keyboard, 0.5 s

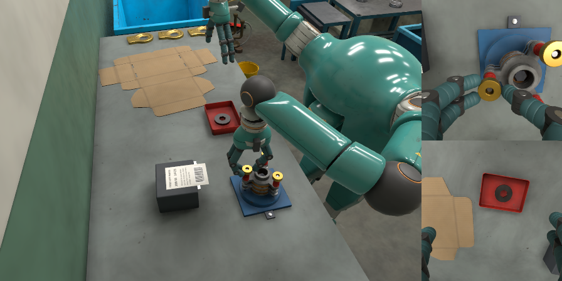R 16 444 874, 0 100 0, 41 0 -91, 126, tips 0 -75 146, 12 74 147, -12 74 147. L 90 593 506, -1 100 -1, 99 1 16, 23, tips 0 20 145, 12 -20 147, -12 -20 147. Base. Camera 715, -1 70 72, 100 1 0

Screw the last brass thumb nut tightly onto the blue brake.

L> a2 w2 q64 z9 thumb 0 4 0 index 0 -3 0 middle 0 -2 0
